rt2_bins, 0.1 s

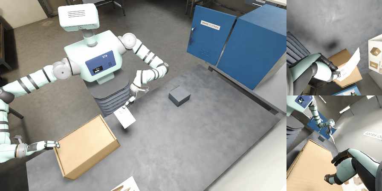R 399 -444 204, 4 39 -92, 36 85 38, 36, tips 12 15 104, 18 63 105, 4 64 105. L 424 -31 239, 31 -95 -6, 20 0 98, 0, tips 13 -34 105, 18 -42 105, 5 -42 105. Base. Camera 884 -138 925, -54 28 -79, 54 84 -7

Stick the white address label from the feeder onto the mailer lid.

0 132 129 129 125 128 130 153 128 128 128 128 128 128 128 128 128 125 114 128 127 129 128 255 128 128 128 128 128 128 128 128 128 128 128 128
